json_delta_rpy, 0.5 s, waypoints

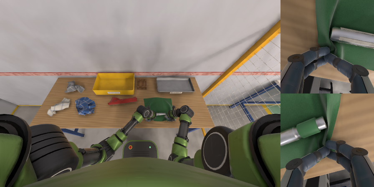R 360 -271 14, 0 -2 -100, -22 -97 2, 0, tips 0 -3 141, 12 6 143, -12 5 143. L 357 -88 14, 0 1 -100, 14 -99 -1, 0, tips 0 3 140, 12 -4 143, -12 -7 144. Base. Head 0 58. Camera 100 -1 881, 53 0 -85, 0 -100 0

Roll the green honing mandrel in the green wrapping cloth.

{"right": {"position": {"x": 0.9, "y": -2.8, "z": 8.1}, "rotation": {"roll": 0.1, "pitch": 0.1, "yaw": 0.0}, "thumb": {"thumb_x": 0.0, "thumb_y": 18.7, "thumb_z": -11.3}, "index": {"index_x": 0.0, "index_y": -15.9, "index_z": -7.3}, "middle": {"middle_x": 0.0, "middle_y": -14.7, "middle_z": -7.5}}, "left": {"position": {"x": 1.4, "y": 2.9, "z": 7.9}, "rotation": {"roll": 0.1, "pitch": 0.1, "yaw": 0.0}, "thumb": {"thumb_x": 0.0, "thumb_y": -17.3, "thumb_z": -10.3}, "index": {"index_x": 0.0, "index_y": 15.4, "index_z": -8.1}, "middle": {"middle_x": 0.0, "middle_y": 17.9, "middle_z": -9.0}}}
